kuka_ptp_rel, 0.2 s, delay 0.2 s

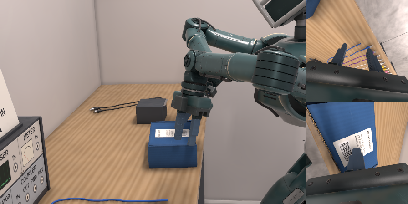R joints 110 17 -107 125 -114 81 21, 409 -21 101, 57 1 -82, 82 1 57, 0. L joints 127 55 -114 125 -84 87 -79, 396 242 153, 21 15 -97, -58 82 0, 50. Torso joints 295. Base. Camera 419 1414 595, 5 -96 -28, -100 -4 -5

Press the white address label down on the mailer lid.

R: PTP_REL {A1 -1.09, A2 -0.35, A3 -1.04, A4 -0.84, A5 -1.37, A6 -0.75, A7 0.15}
R: GRIP(0.2)
L: PTP_REL {A1 -0.21, A2 -0.12, A3 -0.10, A4 -0.27, A5 -0.10, A6 -0.14, A7 -0.15}
